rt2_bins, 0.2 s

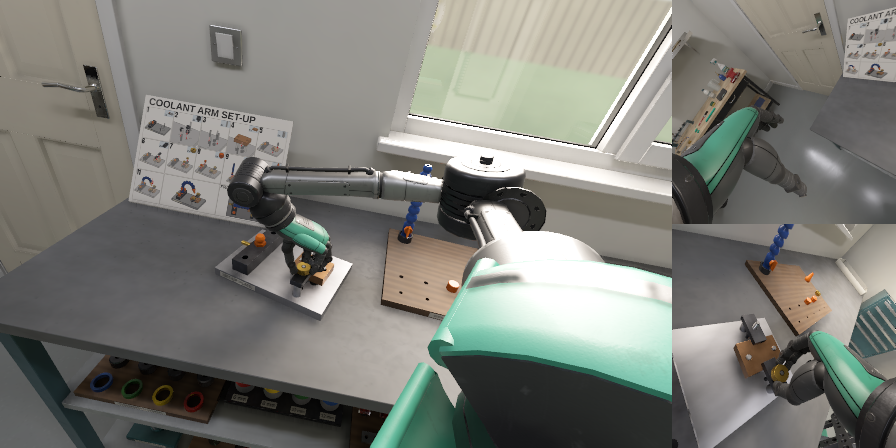R 421 -444 81, 0 -1 -100, -63 -78 0, 22, tips 12 25 124, 23 62 125, 6 62 125, -10 43 56, -22 42 51. L 556 -38 488, 0 0 -100, -100 0 0, 96, tips 15 12 123, 21 -106 124, 4 -106 125, -13 -107 122, -28 -104 102. Base. Head -53 26. Camera 136 -74 487, 45 -72 -53, -79 -60 14

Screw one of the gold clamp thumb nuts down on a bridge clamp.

0 128 128 128 129 129 162 189 128 126 128 128 130 128 128 130 128 128 128 128 128 128 128 128 128 128 128 128 128 0 128 128 128 128 128 128 128 128 128 128 128 128 128 128 128 128 128 128 128 128
